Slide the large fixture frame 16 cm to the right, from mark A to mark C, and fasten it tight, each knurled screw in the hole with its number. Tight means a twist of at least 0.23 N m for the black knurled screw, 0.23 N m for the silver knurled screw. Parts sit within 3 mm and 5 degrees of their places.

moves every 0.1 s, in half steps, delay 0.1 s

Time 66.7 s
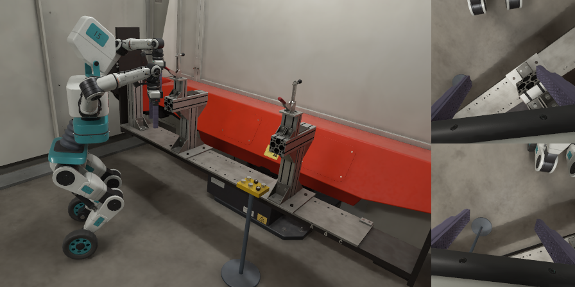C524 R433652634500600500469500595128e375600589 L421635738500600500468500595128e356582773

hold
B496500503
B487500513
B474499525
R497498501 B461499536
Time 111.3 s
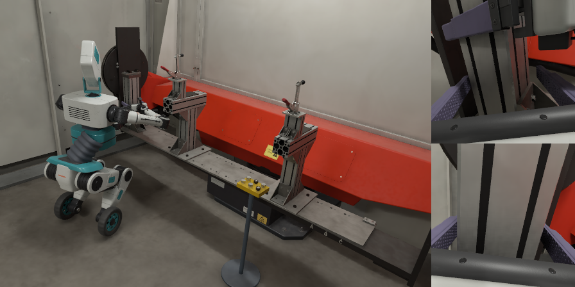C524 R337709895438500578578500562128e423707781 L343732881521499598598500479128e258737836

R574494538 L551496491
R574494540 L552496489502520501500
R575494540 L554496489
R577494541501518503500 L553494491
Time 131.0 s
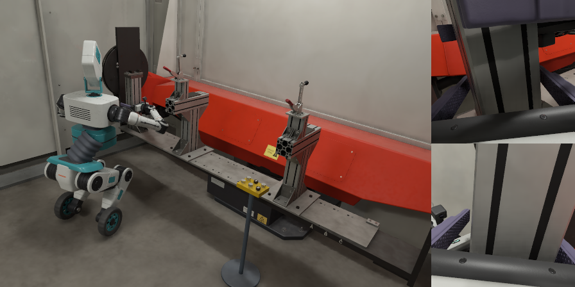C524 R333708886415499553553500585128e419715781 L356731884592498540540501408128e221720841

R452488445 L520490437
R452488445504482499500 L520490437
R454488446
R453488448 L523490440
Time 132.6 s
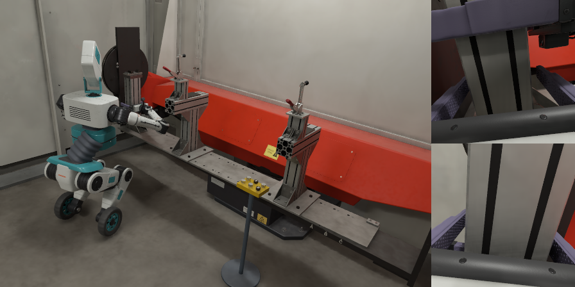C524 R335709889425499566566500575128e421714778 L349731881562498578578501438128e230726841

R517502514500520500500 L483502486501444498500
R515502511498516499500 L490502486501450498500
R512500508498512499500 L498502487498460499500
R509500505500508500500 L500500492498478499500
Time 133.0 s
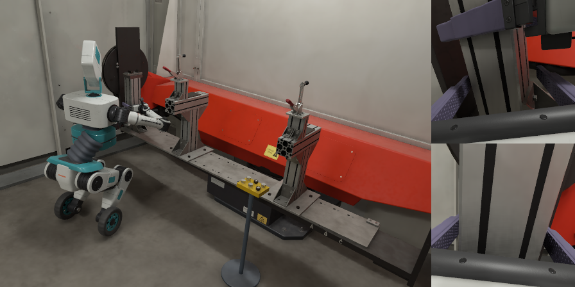C524 R339709892435500576576500565128e424710778 L346732878527498596596501473128e253739834

hold
hold
L500500500
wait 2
R515496507500504500500 L511500497500502500500
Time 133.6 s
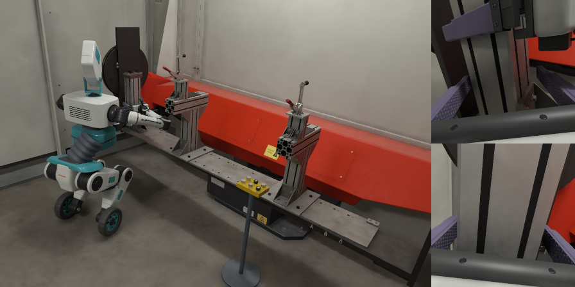C524 R339709892436500577577501564128e425708778 L346732878521498598598501479128e260741832

R529494513501508498500 L520500496501506498500
R538494518500510500500 L525498493501508498500
R547494525501512503500 L530498492500512500500
R554494527501514503500 L536498490500514500500
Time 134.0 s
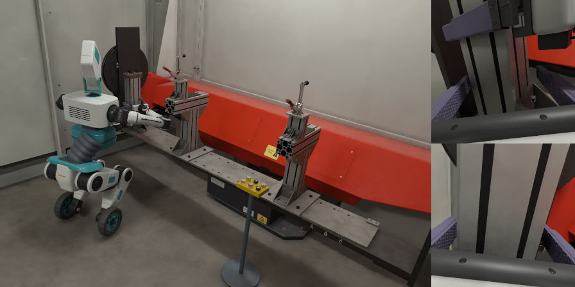C524 R340709892437501578578500563128e425707778 L347732878521498598598500479128e261741831

R561492532501516503500 L541498490500514500500
R567492533 L545498489500516500500
R570492536503516503500 L547498490
R572492537 L549498490e507490511
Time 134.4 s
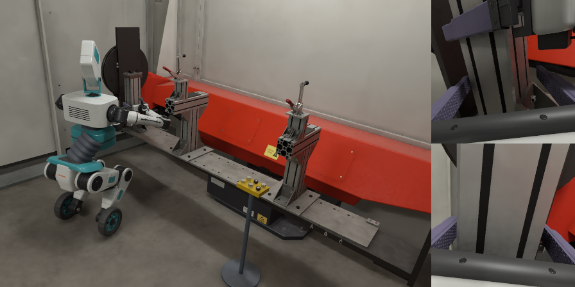C524 R340709892437501578578500563128e425707778 L347732878521497598598500479128e261741831

R574492538501518503500 L549498490
R576494538 L551498491
R577494541 L553498491
R577494541 L555498492500522500500
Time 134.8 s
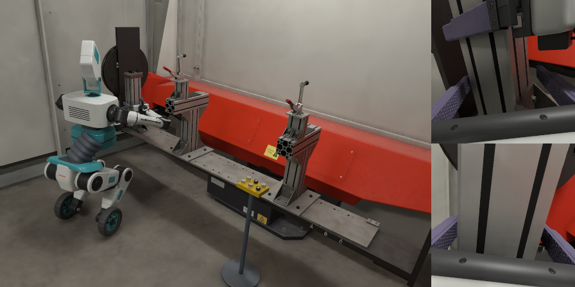C524 R341709893438500578578500562128e425708778 L348732879520497598598500480128e262741832

R577494541 L555498492
R579494541501518503500 L554498494
R581494542 L556498494
R579494543 L554498494
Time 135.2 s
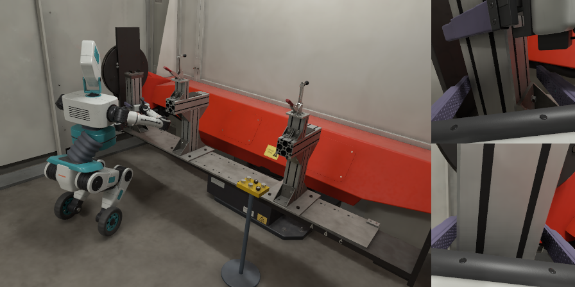C524 R342709894438500578578500562128e425709778 L349732880521497598598500479128e262740832

R579494543 L554496494
R579494541 L555496492
R581494542501520503500 L555496492
R581494542 L555496492500522500500
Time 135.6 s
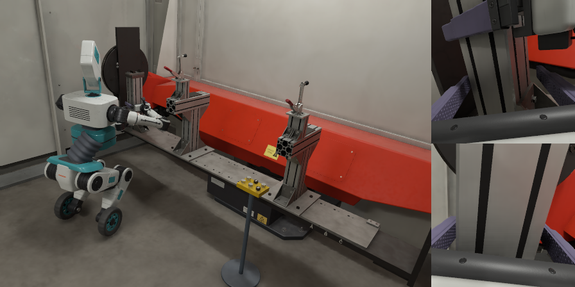C524 R343709896438500578578500562128e424710778 L350732882521497598598500479128e263740833

R581494542 L557496492
R581494542 L557496492
R581494542 L557496492
R583494543501520503500 L557496492
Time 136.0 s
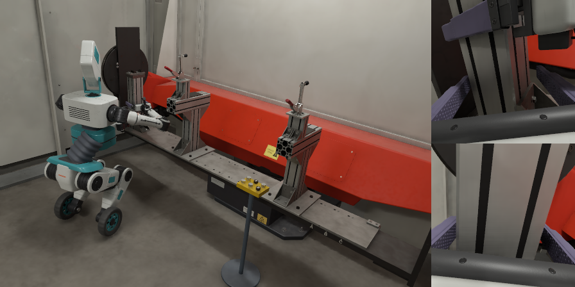C524 R345709897438500579579500562128e424710778 L351732883522497598598500478128e264739833

R583494543 L557496491500522500500
R581494542 L557496491
R583494543 L557496491
R581494542 L556496488
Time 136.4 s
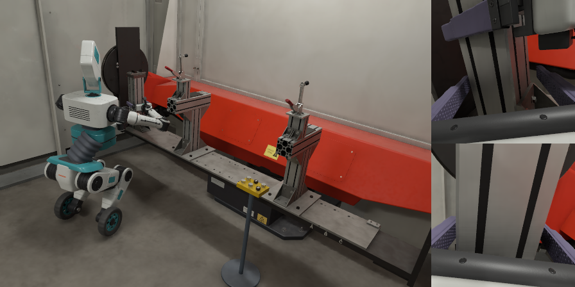C524 R346709898438501579579500562128e423710779 L353732884522497597597500478128e264739833

R586494541 L558496489500522500500
R586494541501522503500 L558496489
R586494541 L558496489
R586494541 L558496489
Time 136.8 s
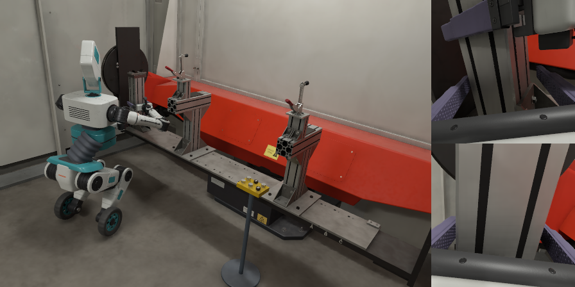C524 R347709899439501579579500561128e423711779 L354732885523497597597500477128e265739834

R584494541 L557496486
R584494541 L557496486
R584494539 L557496486500522500500
R586494541503522503500 L559496487
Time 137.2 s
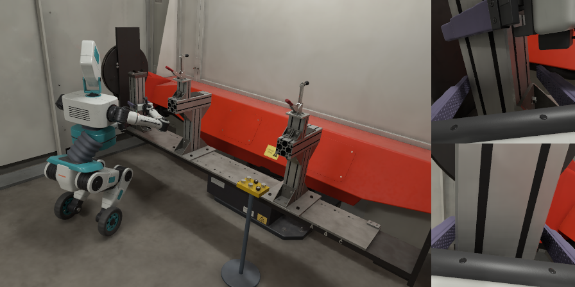C524 R348709900439501579579500561128e423711779 L354732886523497597597500477128e266738834

R586494541 L559496487
R588494542 L560496487
R586494541501522503500 L559496487
R584494539 L557496484
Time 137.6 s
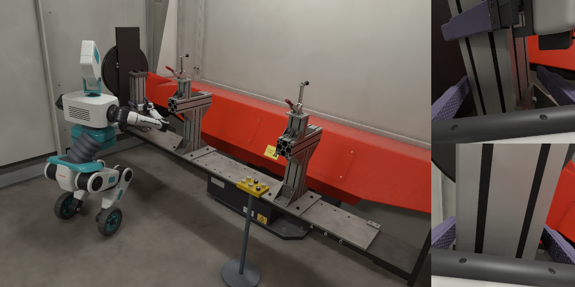C524 R349709901439500579579500561128e422712779 L355732887523497597597500477128e266738834

R584494539 L557496484500522500500
R580494538 L555496484
R582494538 L555494484
R580494538 L555494484
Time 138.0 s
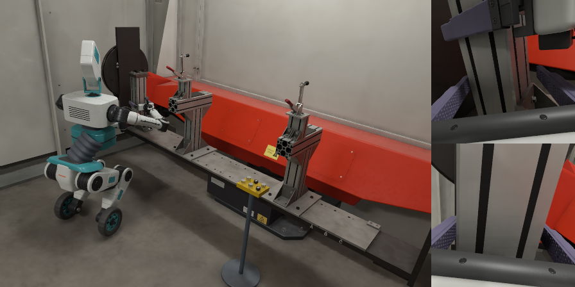C524 R350709902440500580580500560128e422712779 L357732888525498597597500475128e266738834

R580494538
R581494536501520503500 L554494481
R581494536 L554494481
R581494536 L554494481500520500500
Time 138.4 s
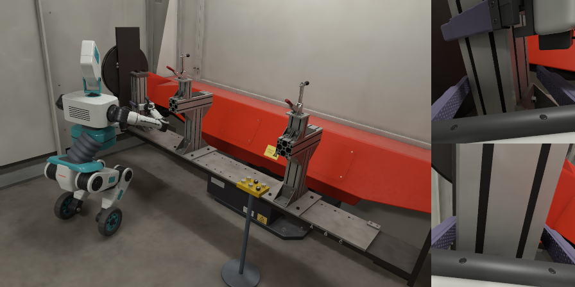C524 R351709903440500580580500560128e422712780 L358732889525498597597500475128e267737835

R581494536 L554494481
R581494536 L554494481
R579494535 L554494481
R579494535 L552494481
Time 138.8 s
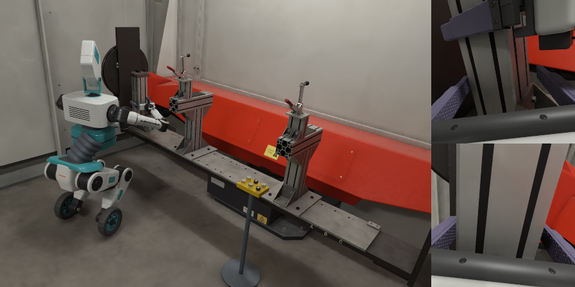C524 R352709904441500580580500559128e422712780 L359732890526498596597500474128e267737835

R579494535 L552494481
R580494533501520503500 L552494481
R580494533 L553494479
R577494534 L552494481
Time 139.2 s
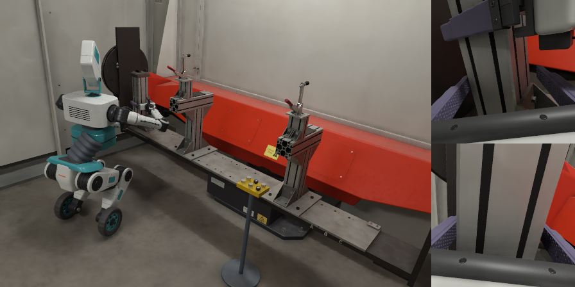C524 R353709904441501581581500559128e421712780 L359732890526498596596500474128e268737835

R579494535 L552494481
R579494535 L553494479
R579494535 L553494479
R581494536 L554494481
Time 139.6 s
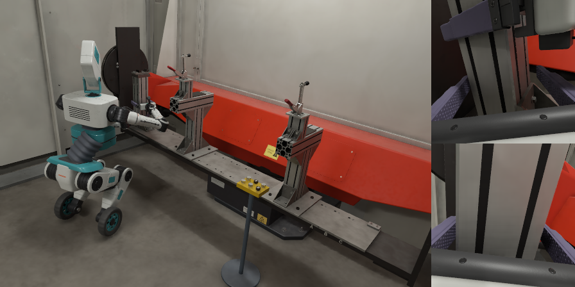C524 R354709905441501581581500559128e421712780 L360732891526498596597500474128e268736835

R583494536 L557494480502520501500
R583494536 L557494480
R584494534 L557494480
R586494535501522503500 L557494480
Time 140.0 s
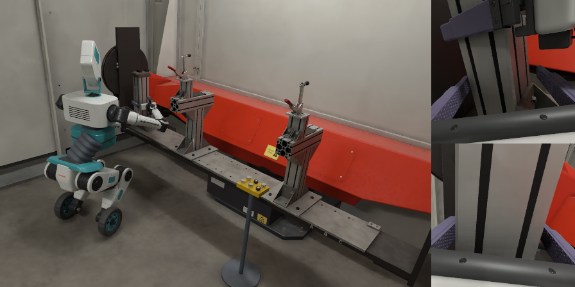C524 R355709906441501580580500559128e420713781 L361732892527498596596500473128e269736835

R584494534 L557494480
R583494536 L557494480
R583494536 L557494480500520500500
R585494537 L557494480
